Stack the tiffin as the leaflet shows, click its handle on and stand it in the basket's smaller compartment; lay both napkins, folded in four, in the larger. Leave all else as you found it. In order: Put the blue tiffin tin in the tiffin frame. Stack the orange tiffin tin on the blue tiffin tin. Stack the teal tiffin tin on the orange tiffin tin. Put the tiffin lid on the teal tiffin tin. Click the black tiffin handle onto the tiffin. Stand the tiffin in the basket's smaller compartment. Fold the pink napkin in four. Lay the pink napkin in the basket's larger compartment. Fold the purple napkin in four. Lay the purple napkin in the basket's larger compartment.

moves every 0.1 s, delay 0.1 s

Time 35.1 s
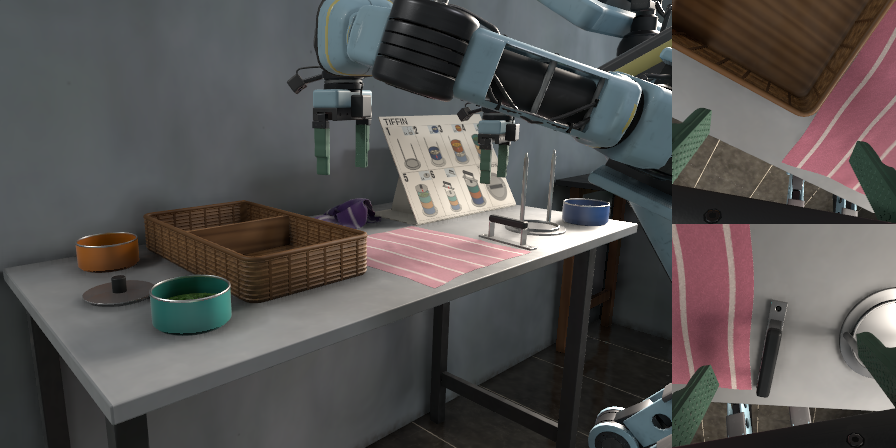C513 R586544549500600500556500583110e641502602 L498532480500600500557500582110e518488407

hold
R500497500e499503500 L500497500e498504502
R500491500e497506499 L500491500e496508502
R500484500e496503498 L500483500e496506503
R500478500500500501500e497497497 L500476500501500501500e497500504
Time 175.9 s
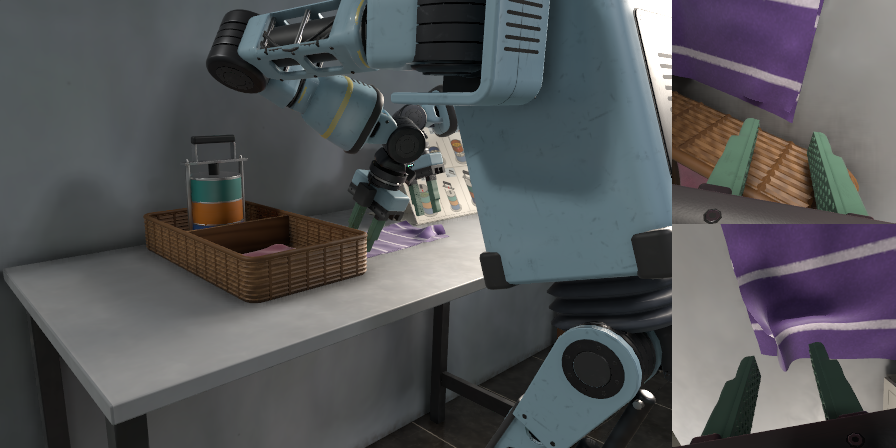C513 R550563557518596479438527574040e613493581 L506568503468593518556534424040e460484469

R503476510510500508500 L480470516491499484500
R503475512510500508500 L476472521492499483500
R503476512509500508500 L475474522493499484500
R503481510507500506500 L480479518495499487500
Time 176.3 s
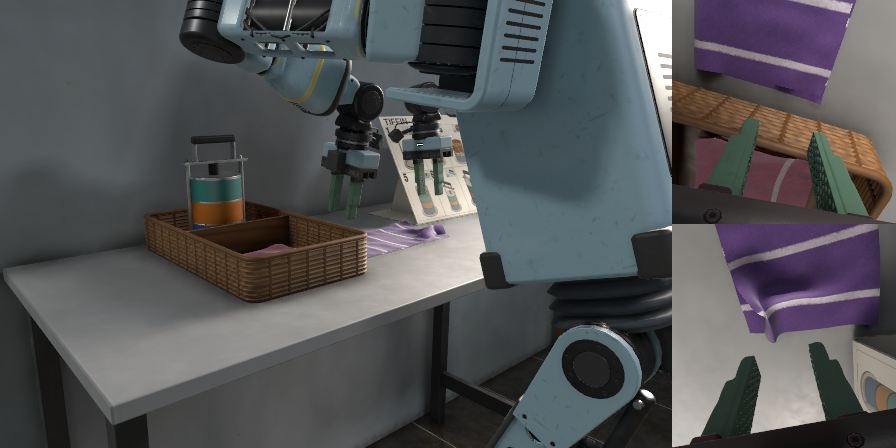C513 R551553561506600494436508576040e621487583 L498555510489599504562510422040e453474457

R502488507505500504500 L487486512497499491500
R501494503 L493493506
L498498502500500499500
Le500496500
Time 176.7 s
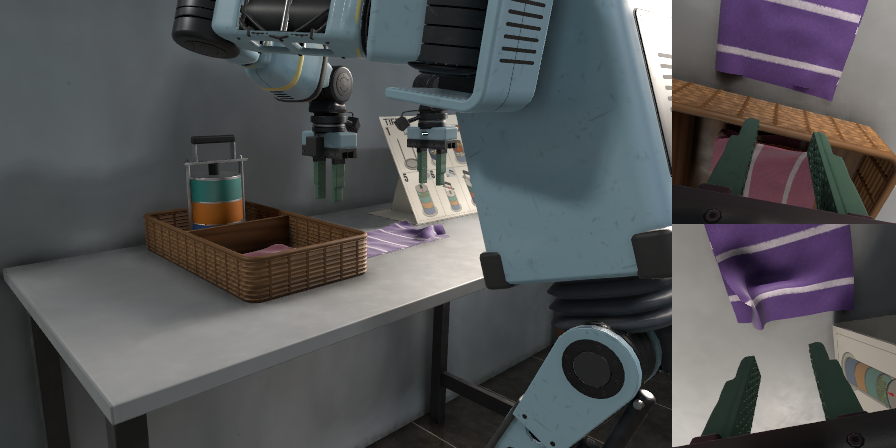C513 R552548564501600500436501577040e626483583 L493550515500600500564500423040e451473453

hold
hold
R500500500500500501500
hold
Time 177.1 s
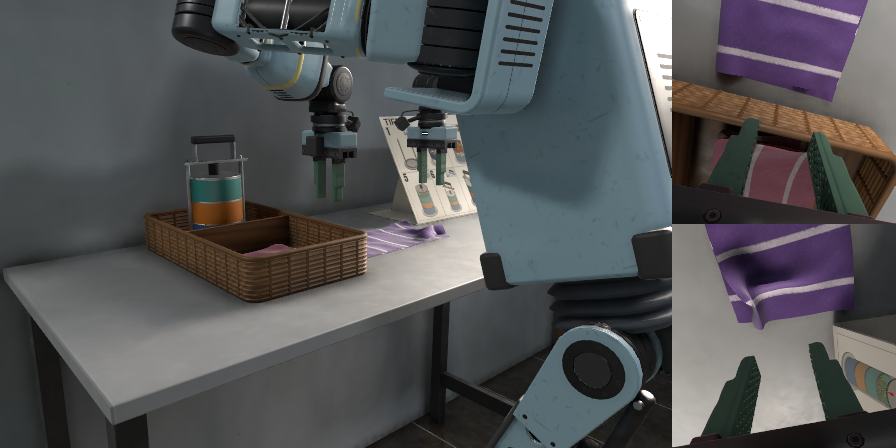C513 R552548564500600500436500577040e626484583 L493550515500600500563500423040e451472453

L500501499
hold
hold
L500501500
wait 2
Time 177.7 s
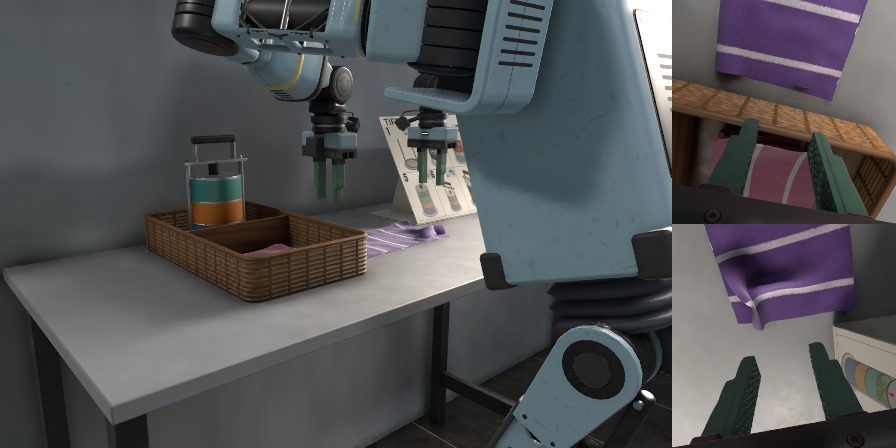C513 R552548564500600500436500577040e626484583 L493550514500600500563500423040e451472453

R500502494500505500520e497497500 L499501508500505500520
R501504486500511500500 L498504517500511500500
R501507475501520500500 L497507529499520500500
R500511467501528500500 L497510539499528500500
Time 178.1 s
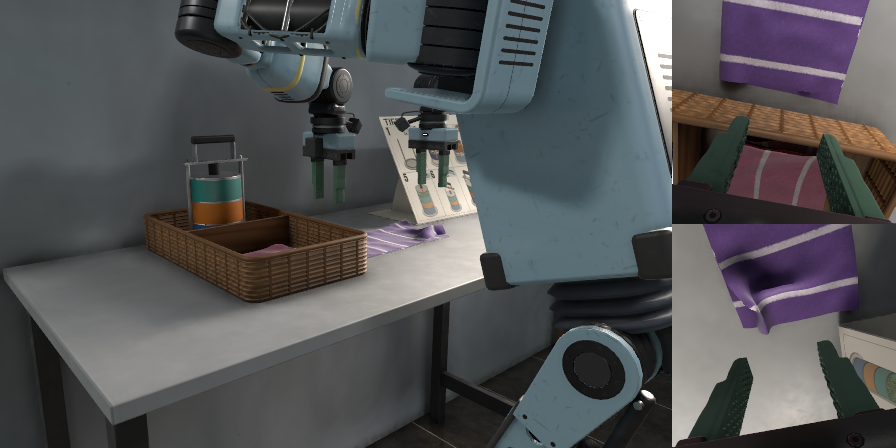C513 R552549561500600500442500582059e625483583 L492551518500600500557500418060e453473456

R496512463501533500500 L500512545500533500500
R491513462501536501500 L505512545500535500500e523512535
R485513465501537501500 L511512542500536500500e525511534
R481513469500537501500 L516513538501537500500e526512532
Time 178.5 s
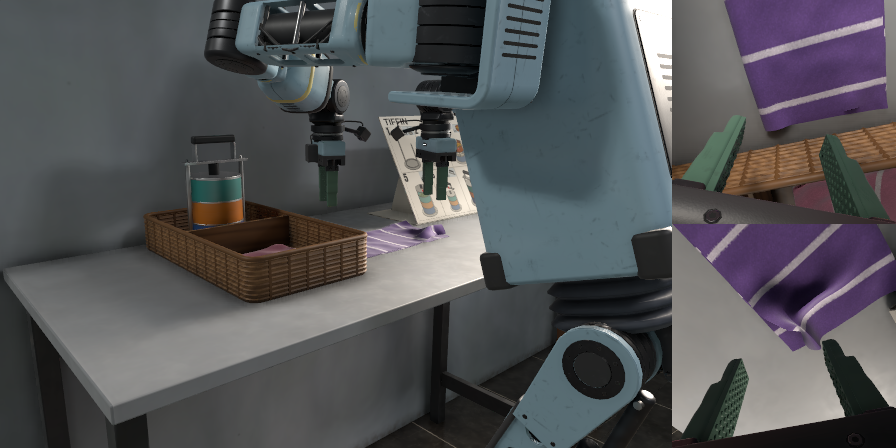C513 R550555544500600501492499600060e613489582 L493557538500600499508499400060e464480473

R477513476500536500500 L520514532501536500500e525514528
R474512481501536501500 L522512528501536500500e525512524
R472513486500537501500 L524513521501536500500e523512521
R472514492500535501500 L525514515500535500500e521512517
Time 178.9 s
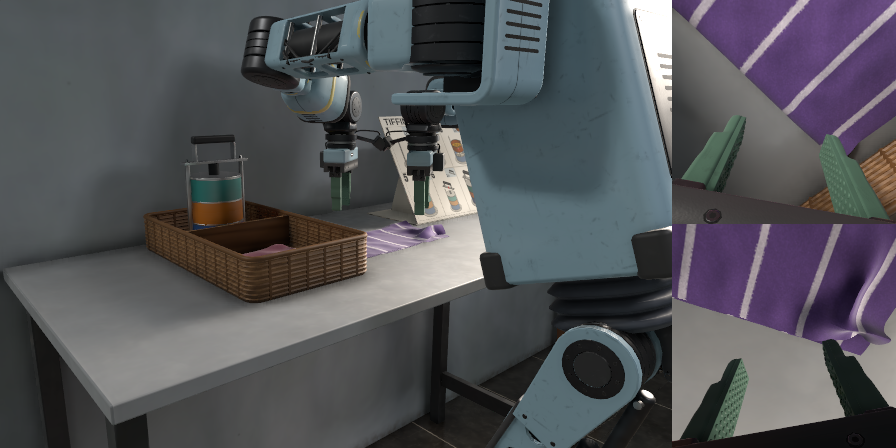C513 R541560535501600501538499592060e603494579 L501562550500600499462499408060e472484482

R476517496501529501500 L522516510500530500500e517512513
R482520498501523501500e485512491 L517520507501523500500e514513509
R489524500500514500500e492512493 L509524503501514500500e510515505
R495525500500506500500e497513495 L504526501500506500500e508515503
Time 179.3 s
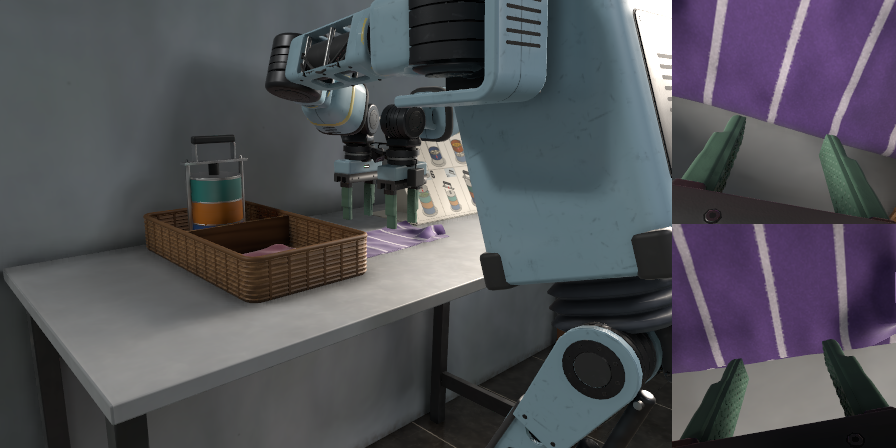C513 R530567533501600500574499567060e593500575 L510569554500600500426499433060e480490488

R499522500e500512497 L501522500
R500514500500500501500e501507498 L500514500
R500506500 L500506501
hold
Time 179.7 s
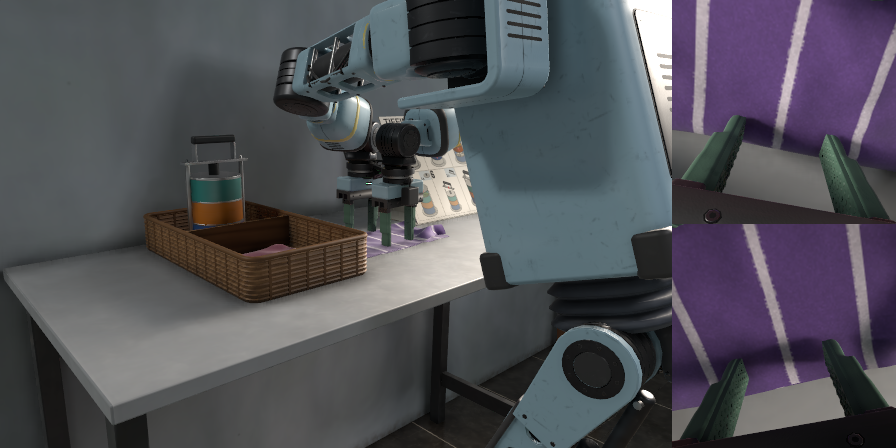C513 R529576533500600500578500562060e592505573 L511578555500600499422499437060e483495489

hold
hold
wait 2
L500499500
hold
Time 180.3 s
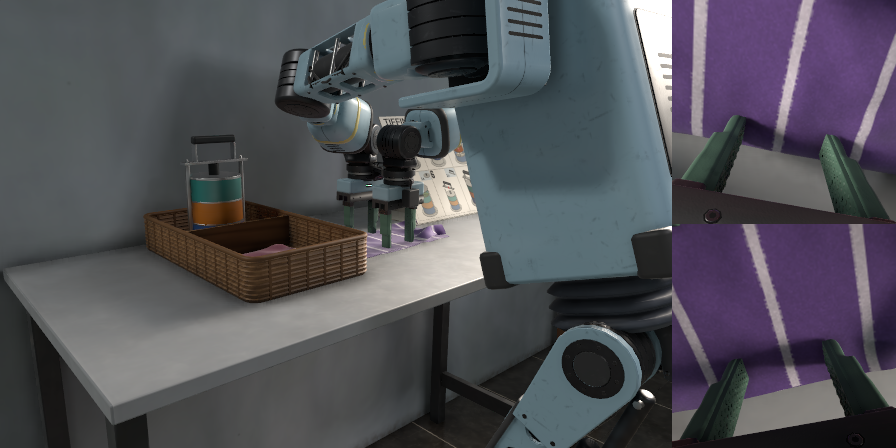C513 R529576533500600500578500563060e593505573 L511578555500600500422499437060e483495489

hold
hold
R500501500 L500501500500501500500
R500502500500501500500 L500502500
R500503500 L500503500
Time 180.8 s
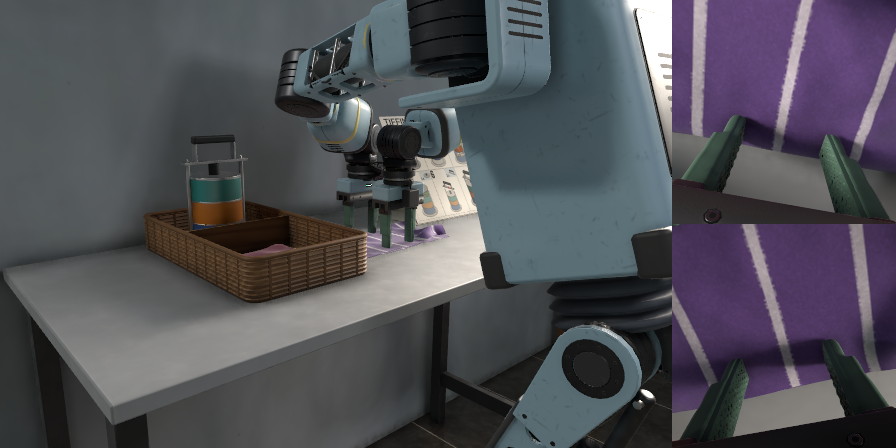C513 R529576533500600500578500563060e593505573 L511578555500600500422499438060e483495489

R500504500 L500504500
R500504501500499499500 L500504500
hold
hold
